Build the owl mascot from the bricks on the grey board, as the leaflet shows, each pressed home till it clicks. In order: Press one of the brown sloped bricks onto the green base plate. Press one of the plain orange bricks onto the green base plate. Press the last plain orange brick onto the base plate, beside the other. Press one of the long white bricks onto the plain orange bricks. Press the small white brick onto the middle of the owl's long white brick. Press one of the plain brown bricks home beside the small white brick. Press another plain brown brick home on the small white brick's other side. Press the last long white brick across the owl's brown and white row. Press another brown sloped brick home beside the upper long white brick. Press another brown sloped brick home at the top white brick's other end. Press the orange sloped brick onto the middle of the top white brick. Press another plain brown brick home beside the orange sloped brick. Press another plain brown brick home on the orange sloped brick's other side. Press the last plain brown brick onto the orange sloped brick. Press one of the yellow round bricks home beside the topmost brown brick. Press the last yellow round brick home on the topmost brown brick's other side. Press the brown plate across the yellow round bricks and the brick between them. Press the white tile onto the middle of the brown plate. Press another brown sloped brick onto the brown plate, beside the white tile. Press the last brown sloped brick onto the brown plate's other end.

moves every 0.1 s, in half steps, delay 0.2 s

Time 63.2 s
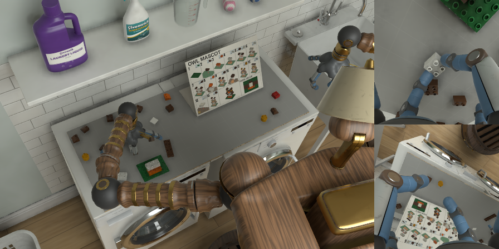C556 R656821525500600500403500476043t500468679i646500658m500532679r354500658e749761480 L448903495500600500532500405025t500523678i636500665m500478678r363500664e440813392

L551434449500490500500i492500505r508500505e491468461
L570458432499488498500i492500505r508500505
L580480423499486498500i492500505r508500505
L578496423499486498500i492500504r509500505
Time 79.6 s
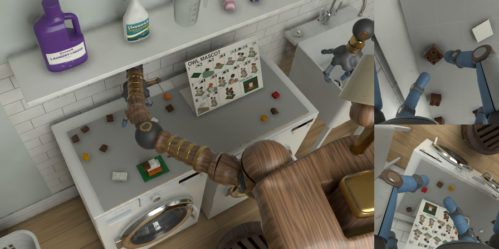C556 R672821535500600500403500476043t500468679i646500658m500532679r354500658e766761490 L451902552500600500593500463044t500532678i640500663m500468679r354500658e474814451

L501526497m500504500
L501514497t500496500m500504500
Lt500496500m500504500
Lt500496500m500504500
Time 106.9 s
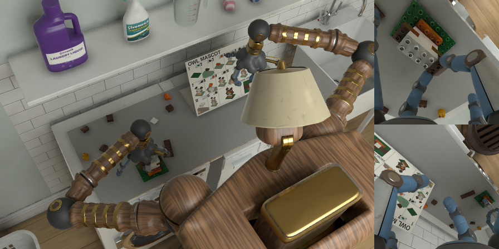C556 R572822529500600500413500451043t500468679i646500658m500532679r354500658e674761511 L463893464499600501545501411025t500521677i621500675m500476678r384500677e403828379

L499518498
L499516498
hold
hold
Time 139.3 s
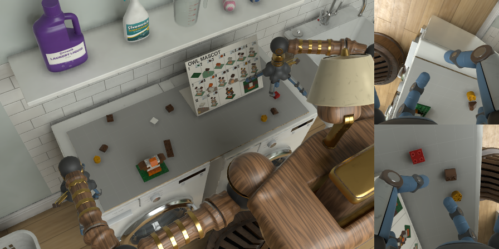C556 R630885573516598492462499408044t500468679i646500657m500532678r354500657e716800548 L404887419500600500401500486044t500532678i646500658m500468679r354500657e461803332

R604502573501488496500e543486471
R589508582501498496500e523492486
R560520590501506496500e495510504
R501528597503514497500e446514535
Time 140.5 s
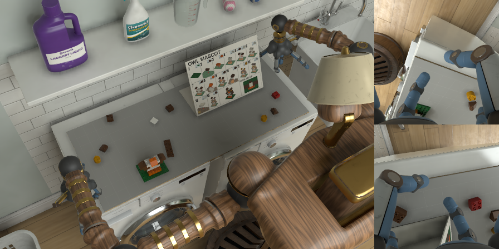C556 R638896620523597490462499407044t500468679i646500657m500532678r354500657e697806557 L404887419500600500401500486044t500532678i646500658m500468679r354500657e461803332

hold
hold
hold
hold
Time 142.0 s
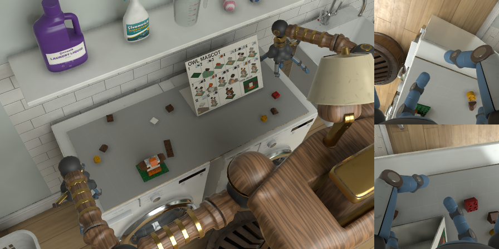C556 R640899612522597492463501407044t500468679i646500657m500532678r354500657e704808554 L405887419500600500401500486044t500532678i646500658m500468679r354500657e461803332

R501530502
R505516503
R510506511
R519502525
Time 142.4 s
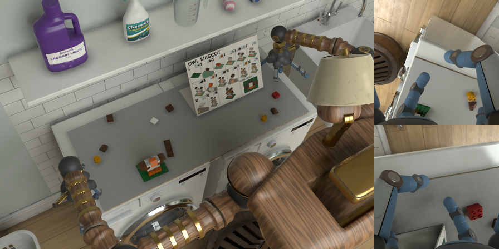C556 R640906612522597491463500407044t500468679i646500657m500532678r354500657e702812555 L404887419500600500401500486044t500532678i646500658m500468679r354500657e461803332

R522502533
R522502535
R522502533
R520500529
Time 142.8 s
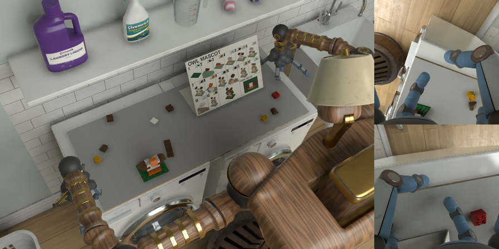C556 R644907618522597491462500407044t500468679i646500657m500532678r354500657e701812555 L404887419500600500401500486044t500532678i646500658m500468679r354500657e461803332

R515498518
R506496504
R500484494e503482501
R499464492e503470503
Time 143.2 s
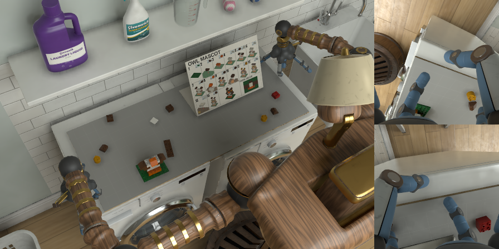C556 R647906623522597491462500407044t500468679i646500657m500532678r354500657e700813555 L404887419500600500401500486044t500532678i646500658m500468679r354500657e461803332

R499460496
R499478498
hold
hold
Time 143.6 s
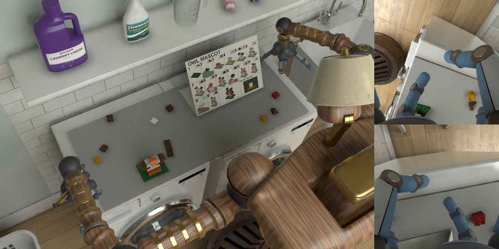C556 R646900622522597491462500407044t500468679i646500657m500532678r354500657e701808555 L404887419500600500401500486044t500532678i646500658m500468679r354500657e461803332

R490488508
R475474519501500502500
R449474536503498509500
R428486549506496519500
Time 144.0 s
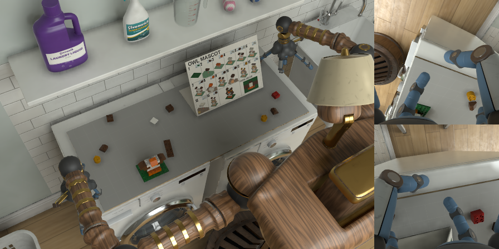C556 R645898624522597491463500407044t500468679i646500657m500532678r354500657e698807556 L405887419500600500401500486044t500532678i646500658m500468679r354500657e461803332

R418498557510494524500e453512511
R420504556511492526500e453512511
R430514549510494522500
R446524539507498515500
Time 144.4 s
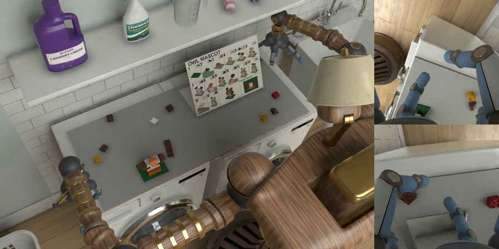C556 R629895635509600496466499406044t500468679i646500657m500532678r354500657e688809559 L404887419500600500401500486044t500532678i646500658m500468679r354500657e461803332

R467528526
R483528512
R496518501
hold
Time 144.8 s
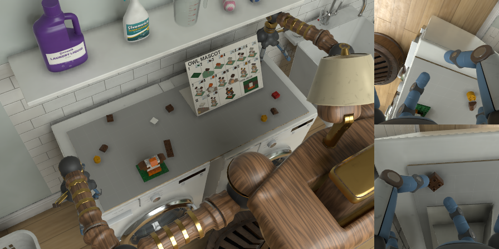C556 R618900643500600499468499405044t500468679i646500657m500532678r354500657e679814561 L404887419500600500401500486044t500532678i646500658m500468679r354500657e461803332

R504502499
hold
R502506499
R499522498500506500500
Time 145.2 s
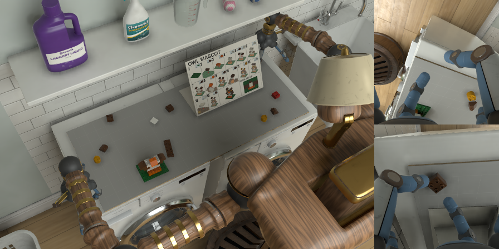C556 R617901643500600500467500405044t500468679i646500657m500532678r354500657e679815561 L404887419500600500401500486044t500532678i646500658m500468679r354500657e461803332

R497538497500512500500t500503500m500498501
R497538497501510502500t500505500m500496501
R499526498t500505500m500496500
R502514499t500505500m500494500
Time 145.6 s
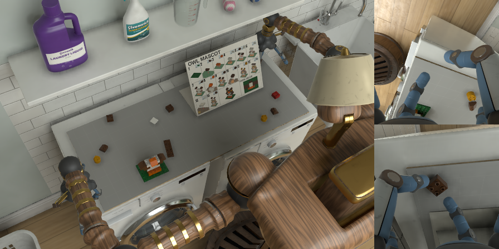C556 R616906643500600499462500407042t500470679i646500657m500532679r354500657e677818560 L404887419500600500401500486044t500532678i646500658m500468679r354500657e461803332

R502508499t500505500m500494500
Rt500505500m500495500e494492502
Rt500505500m500494500
Rt500505497i499500501m500492496r501500500
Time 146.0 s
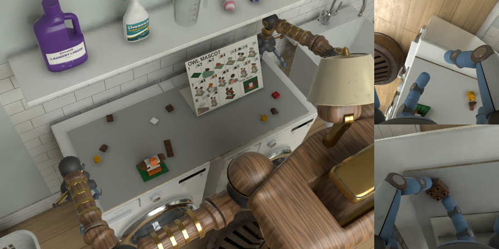C556 R616909643499600500462500408030t500476679i646500657m500526680r354500657e677819560 L404887419500600500401500486044t500532678i646500658m500468679r354500657e461803332

Rt500513492i496500503m500479488r504500503
Rt500521486i494500505m500468478r507500506
R501496497t500523486i492500506m500467478r508500506
R501472497t500523486i492500506r508500506
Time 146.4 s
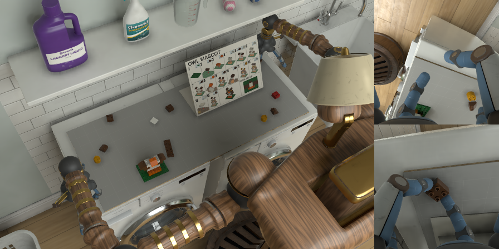C556 R616909643499600500462500408026t500478678i644500659m500523679r356500659e677818560 L404887419500600500401500486044t500532678i646500658m500468679r354500657e461803332

R509448495i492500506r508500506
R541448471500502500500i492500505r508500505
R576460445i492500505m500467479r508500505e611472478
R596472428498502501500i492500505r508500505e628476466
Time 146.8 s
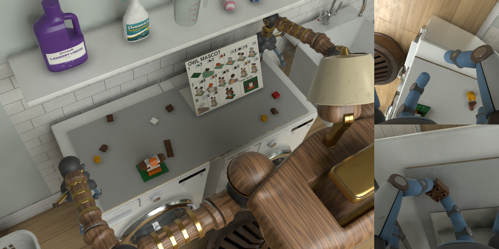C556 R617902642500600500462500408025t500478678i635500666m500523678r366500667e684814560 L404887419500600500401500486044t500532678i646500658m500468679r354500657e461803332

R600476422i494500504r508500505e625482456
R597478419498498501500i494500504r509500505e618484450
R594478416498492501500i494500504r509500504e609482447
R588480409496484499500i493500504r507500503e606482437
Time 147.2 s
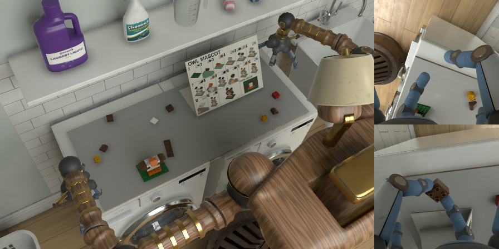C556 R637895626500600501461501408025t500478678i626500671m500523678r376500673e713809550 L405887419500600500401500486044t500532678i646500658m500468679r354500657e461803332

R575480403496478499500i493500504e593482437
R537480395496472499500e568484450
R490478394496468499500e539480470
R442482403496472499500e502486499
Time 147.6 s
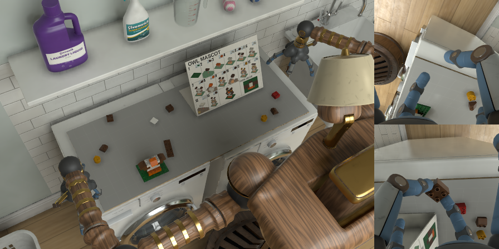C556 R654890606500600501473501404025t500478678i618500676m500523678r383500676e733805536 L405887419500600500401500486044t500532678i646500658m500468679r354500657e461803332

R411482418496478501500e475490521
R396484429498482501500e455490536
R391484433497482499500e440492548
R390482436498482501500e432494548
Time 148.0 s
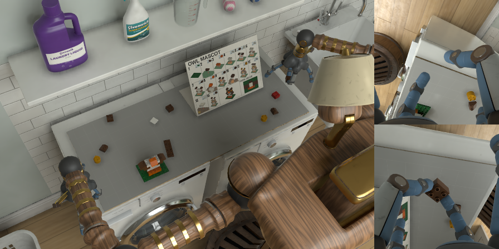C556 R640885587500600501492501400025t500478678i617500677m500523678r384500676e730803539 L404887419500600500401500486044t500532678i646500658m500468679r354500657e461803332

R400482441498482501500e434494543
R439486463
R480500485
R501502497
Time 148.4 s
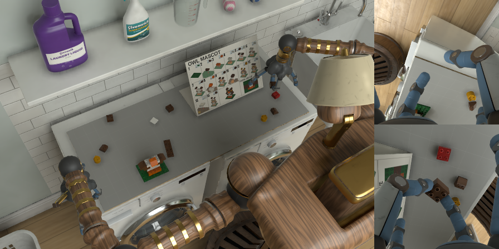C556 R618881574501600501505500400025t500478678i617500677m500523678r384500676e717801548 L404887419500600500401500486044t500532678i646500658m500468679r354500657e461803332

R504502499499500503500
hold
R502502499
R478496486500494500500
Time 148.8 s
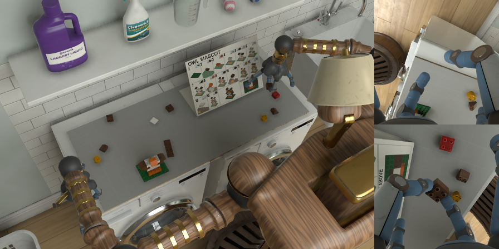C556 R617881574500600500505500400025t500478678i617500677m500523678r384500676e717801548 L405887419500600500401500486044t500532678i646500658m500468679r354500657e461803332

R435488458500486500500
R405484437500482500500e419488542
R397486427500482500500e406488542
R401490424500484500500e403494537
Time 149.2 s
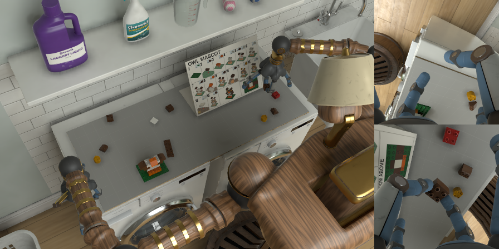C556 R607879568500600500512500401025t500478678i617500677m500523678r384500676e707800553 L405887419500600500401500485044t500532678i646500658m500468679r354500657e461803332

R404494420500488500500e401500533
R405496418499490503500e398502528
R405498418499492503500e394502523
R406496420498494501500e388502519
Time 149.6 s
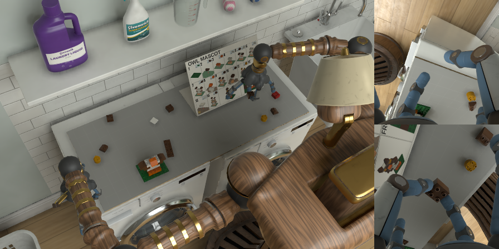C556 R585877552501600500522500402025t500478678i617500677m500523678r384500676e685800560 L404887419500600500401500486044t500532678i646500658m500468679r354500657e461803332

R406494420e384502512
R406492420501498502500e381500504
R404492422501496502500e381500498
R402492423499496503500e377500493
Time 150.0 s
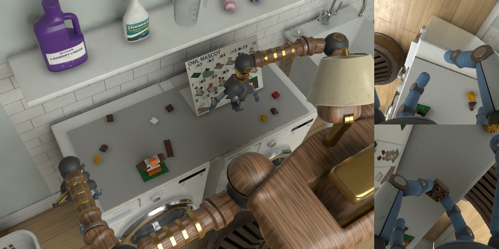C556 R561876532501600500526500403025t500478678i617500677m500523678r384500676e660800563 L404887419500600500401500486044t500532678i646500658m500468679r354500657e461803332

R402492423499496503500e378502482
R401492426501494502500e380500475
R402494427501492502500e384500467
R402494427499494503500e385498460
